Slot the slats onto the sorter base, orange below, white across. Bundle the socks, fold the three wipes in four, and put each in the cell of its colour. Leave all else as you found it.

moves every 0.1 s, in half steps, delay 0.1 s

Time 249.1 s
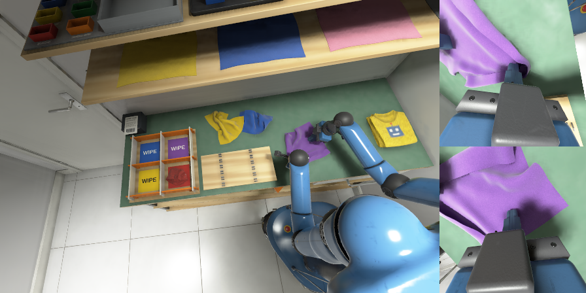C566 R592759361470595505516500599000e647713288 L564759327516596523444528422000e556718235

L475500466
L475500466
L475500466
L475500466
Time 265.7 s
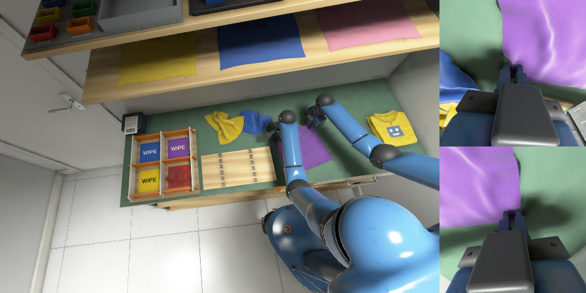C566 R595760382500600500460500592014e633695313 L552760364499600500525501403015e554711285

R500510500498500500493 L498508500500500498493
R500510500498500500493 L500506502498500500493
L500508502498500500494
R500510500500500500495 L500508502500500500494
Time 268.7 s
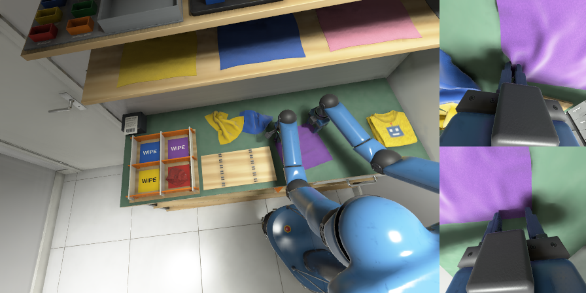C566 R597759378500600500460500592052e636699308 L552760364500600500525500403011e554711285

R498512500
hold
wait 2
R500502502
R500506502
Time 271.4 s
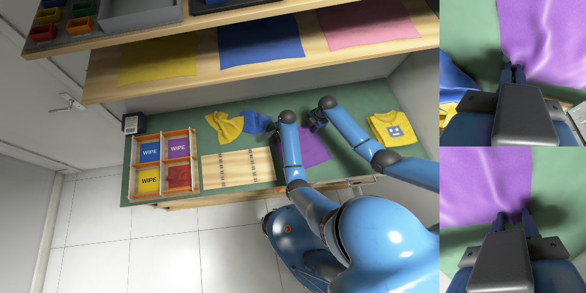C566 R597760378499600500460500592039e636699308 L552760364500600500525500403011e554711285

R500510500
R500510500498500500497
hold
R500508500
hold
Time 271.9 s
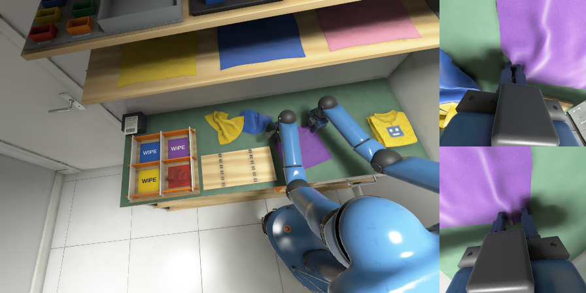C566 R597760378499600500460500592037e635699309 L552760364500600500525500403011e554711285

R500508498500500500496
hold
R500510498
hold
R500510500498500500496
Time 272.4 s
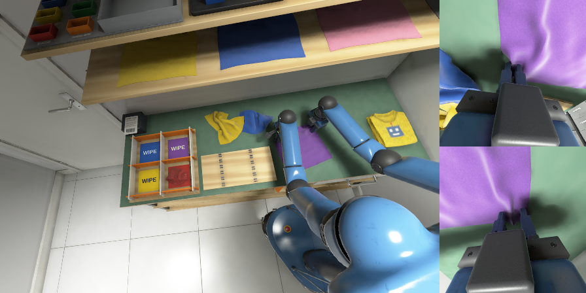C566 R597760378499600500460500592033e635699308 L552760364500600500525500403011e554711285

hold
R500508500
hold
R500508498500500500497
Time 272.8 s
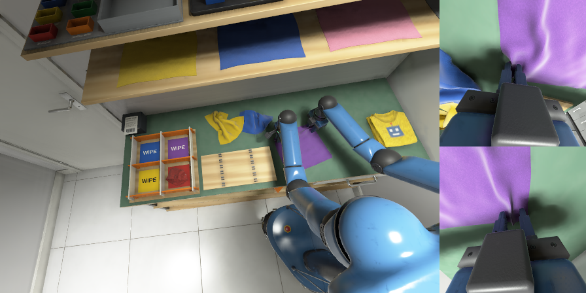C566 R597760378499600500460500592029e635699309 L552760364500600500525500403011e554711285

hold
hold
hold
R500508500498500500496
R500510500
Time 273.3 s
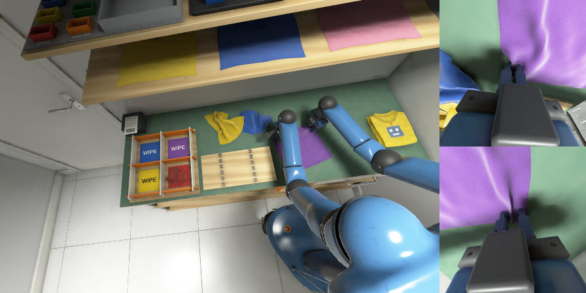C566 R597760378499600500460500592024e635699309 L552760364500600500525500403011e554711285

hold
hold
R502510500500498500497
hold
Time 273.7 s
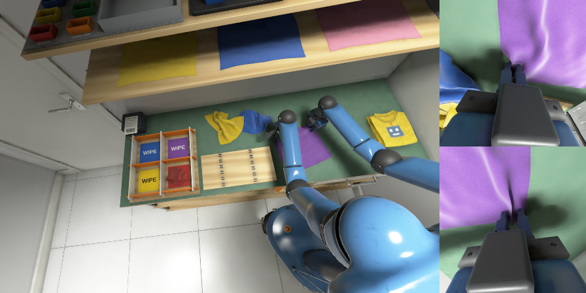C566 R597760378499600500459500591021e635699309 L552760364500600500525500403011e554711285

hold
R500508498
R500510498498500498495
hold
R502510500
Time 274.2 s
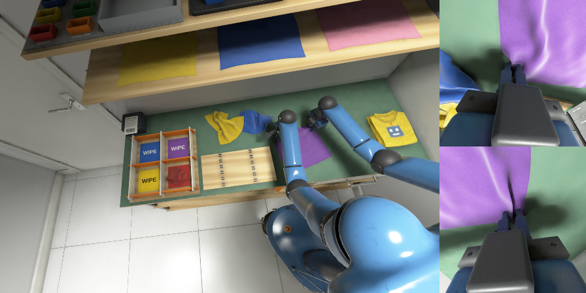C566 R597760378500600500459500591017e635699309 L552760364500600500525500403011e554711285

hold
R502508500500500500497
hold
R500510498
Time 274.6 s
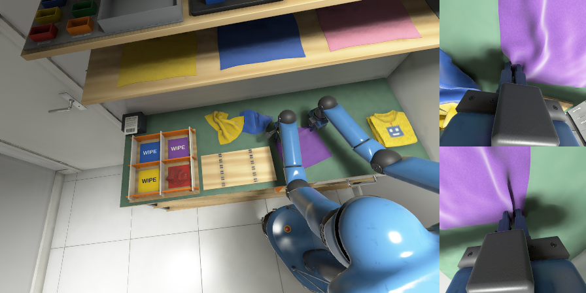C566 R597760378500600500459500591015e635699308 L552760364500600500525500403011e554711285

hold
R502510498498500500493
R502510498498500500493
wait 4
R502512500
hold
hold
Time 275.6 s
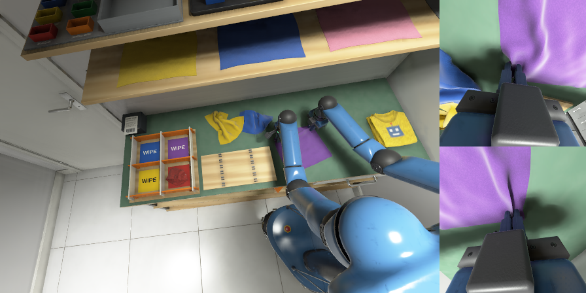C566 R597760378500600500459500591007e635699309 L552760364500600500525500403011e554711285

R502510500
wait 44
R506504501 L500500502
R510498503 L501494504
R509490505500500500495 L501488506
R509484505 L501486504
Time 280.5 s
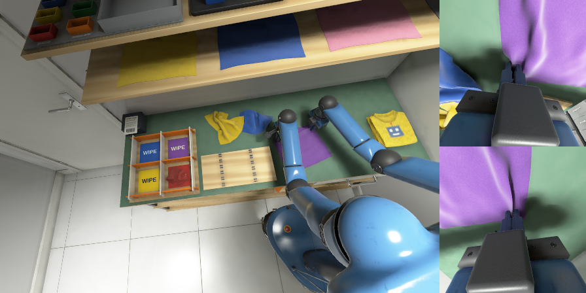C566 R598759379500600500459500591005e636699308 L552758364500600500525500403005e554711285

R509484505 L501486504
R508484503 L501484504
R504490501 L502490502
R502496500
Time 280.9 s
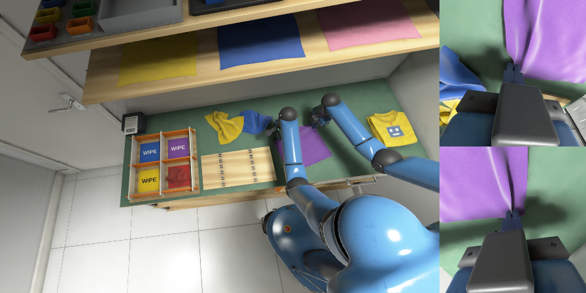C566 R600756380499600500459500591003e637699309 L552756365500600500525500403003e555710286

hold
R500500500
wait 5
R500498498
hold
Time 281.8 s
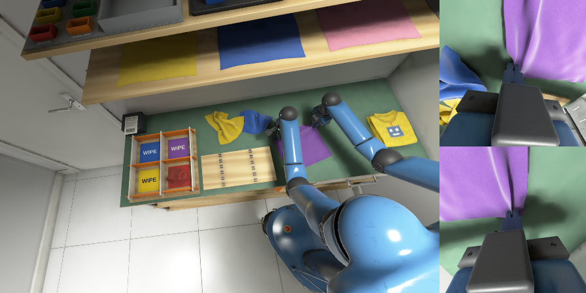C566 R600756380500600500459500591003e637699309 L552756365500600500525500403003e555710286

hold
hold
R501506508500506500500 L495504509500496500500
R499512518500512500500 L491510517500492500500
R497516518500510500500 L492516515500492500500
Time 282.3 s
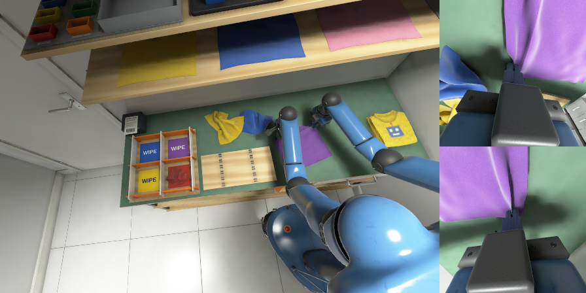C566 R600757381500600500462500593003e636698310 L551756366500600500527500404003e554710288

R498518512500506500500 L495518509
L497512504
R500502502
hold
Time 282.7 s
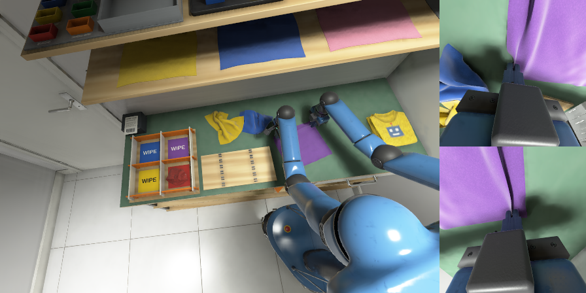C566 R599760383500600500466500594003e636697312 L550759368500600500530500405003e554709289

hold
hold
R500502500
R500504500 L502504498
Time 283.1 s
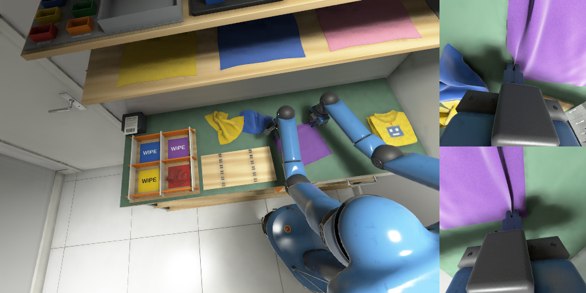C566 R599760383500600500466500594003e636697312 L550759368500600500530500405003e554709289

hold
R500504502500500500512 L500504500500500500511
R499504506 L499502504
R497504510500500500520 L497502508500500500519
R496504514 L496502512
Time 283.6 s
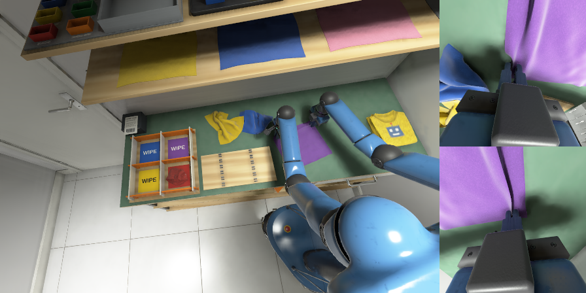C566 R599760384500600500466500594010e635696313 L550759369499600500530500405022e554709290

R496504514500500500528 L496502512500500500508
R496500512 L497502510
R497500510500500500508 L497502510500500500508
R496500512 L499502510
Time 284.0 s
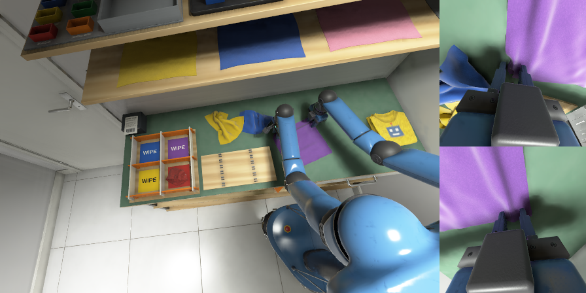C566 R598760386500600500466500594038e634693316 L549760371499600500530500405039e553707292

R496500512 L499502510
R499502508 L497502508
hold
L500500500
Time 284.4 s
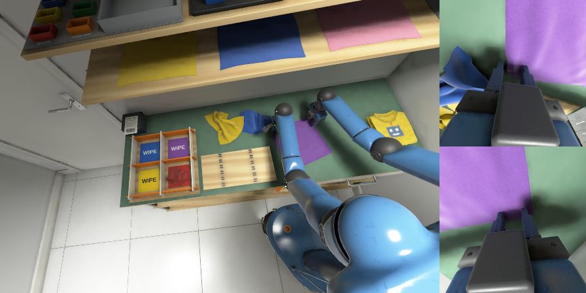C566 R598760388500600500466500594038e633691317 L549760373499600500530500405039e553707293

R500502500
hold
hold
R504468488500502500506 L504468486500500500505
R508438473500502500510 L510436471500500500509
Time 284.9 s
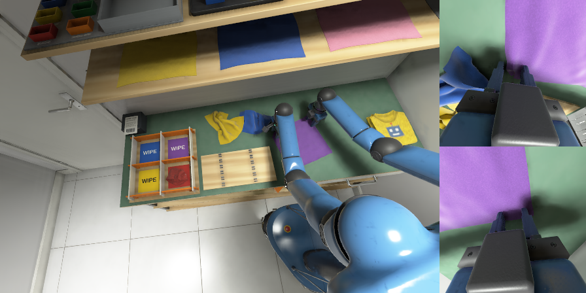C566 R598758387500600500466500594038e634693316 L549757372499600500530500405039e553707292

R516440448 L520440446500498500500
R521458426500500500513 L528458423500498500514
R523466416498502500500 L528470419
R522470422 L518482448
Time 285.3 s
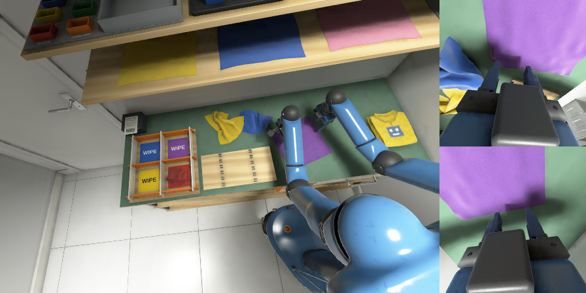C566 R602747373499600500467500595052e639703304 L554747358499600501531501405053e555713281

R513482453
R504496486
hold
hold
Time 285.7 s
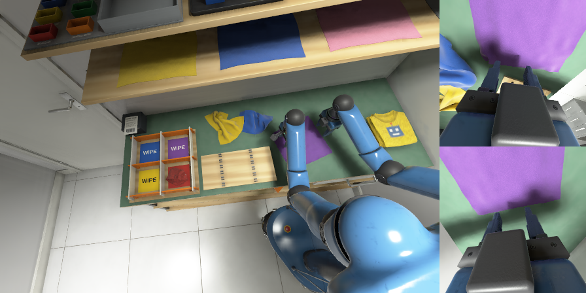C566 R604745367499600499468500595052e641706300 L555746356499600500531501405053e556713280

L500500498
R501500496
Re501492496 L500500498e501492496
Re503484494 Le499482494
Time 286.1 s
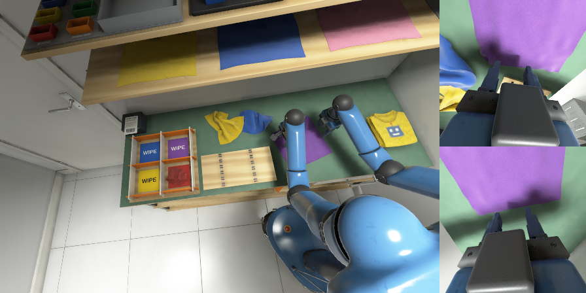C566 R604745367499600499468501595052e641706299 L555746356499600500531501405053e556713280

Re503478494 L500502500e499476492
R500502500e503476494 Le499474492
Re503470494 Le499470492
Re503466492 Le499466492
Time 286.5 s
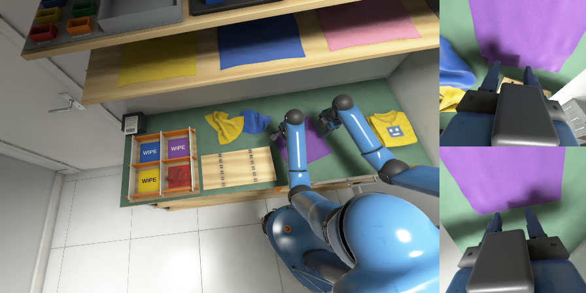C566 R604745367500600499467501595052e641700298 L555747356500600500531500405053e556707278

Re503464492 Le499464492
Re503464494 Le499462492
Re503462494 Le499462492
Re503464496 Le499462494
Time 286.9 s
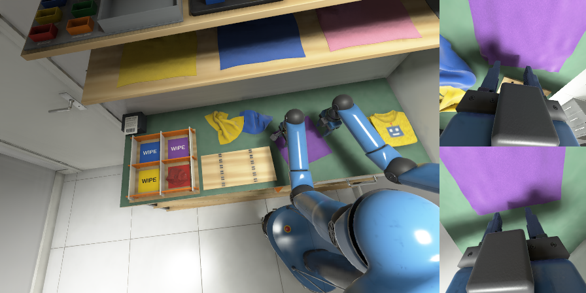C566 R604745367500600499467501595052e642691298 L555747356499600500531500405053e556698276

Re501466496 Le499466496
Re500470498 L500498500e501470496
R502498500e500474498 Le500474498
Re500480498 Le500480498
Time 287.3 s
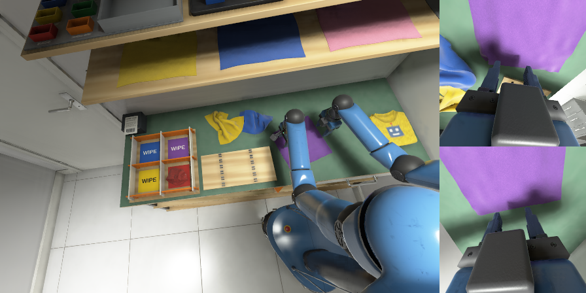C566 R604745367500600499467501595052e642684297 L555747356499600500531500405053e556691276

R500498500 L500498500
hold
hold
hold
R498518500502500498500 L483512518500496500487
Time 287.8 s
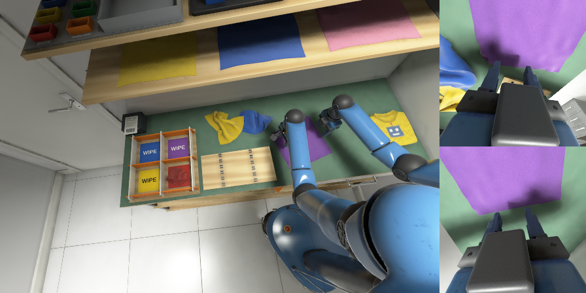C566 R604745367500600499468501595052e642683297 L555747356499600500531500405053e556690276

R494536499502498498500 L466524535500492500474
R492544501 L461528543500492498500
R493544503502498500500 L463530541500494498473
R496544501 L475540535500496500500
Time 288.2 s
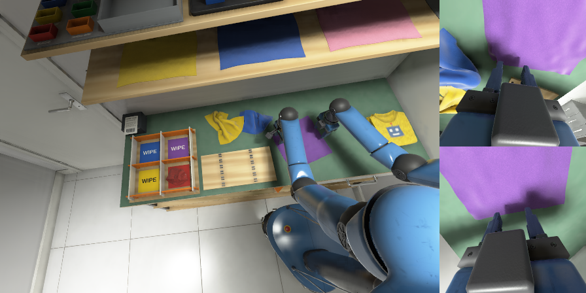C566 R603754367500600500466500594052e641683298 L547753364501600500536500407022e553687285

R498538500 L486544524500496500500
R500522500 L494528511
L497508504
hold
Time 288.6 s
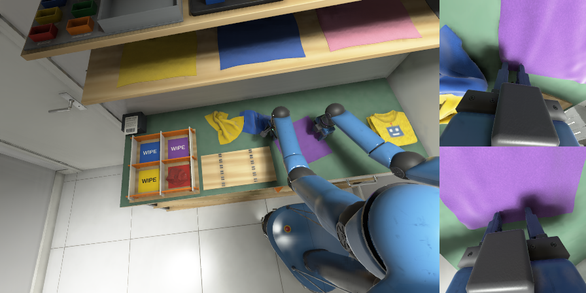C566 R603760368500600501466500594052e640682299 L545759368501600499538499407022e552684290

hold
hold
hold
hold
L500502500
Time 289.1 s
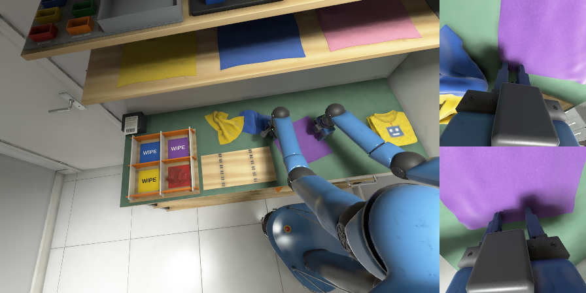C566 R603760368500600501466499594052e640682299 L545759368501600500538500407022e552684290

L500506498
L500506498
L500506500
hold
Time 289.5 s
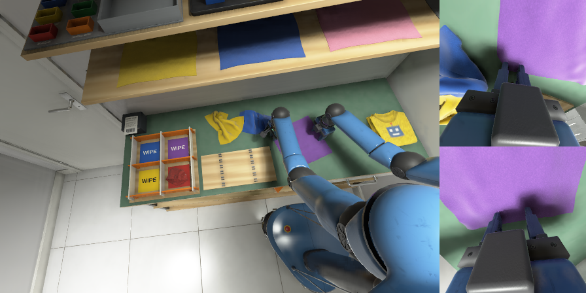C566 R603759368500600501466499594052e640682299 L545760368501600500538500407022e552684290

L500506500500500500508
L497506504
L497504506498500500515
L497504508
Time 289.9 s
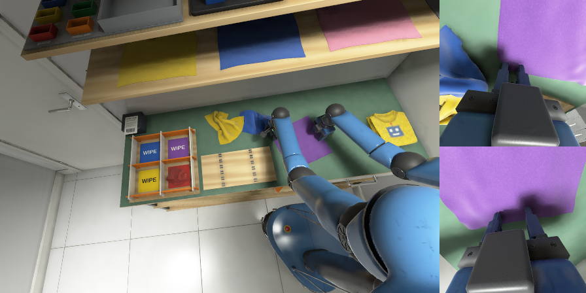C566 R603759367500600501466499594052e640682299 L545760368501600500538500407023e552684291

L495504509500500502512
L495504509
L495504507500500500508
L495504507
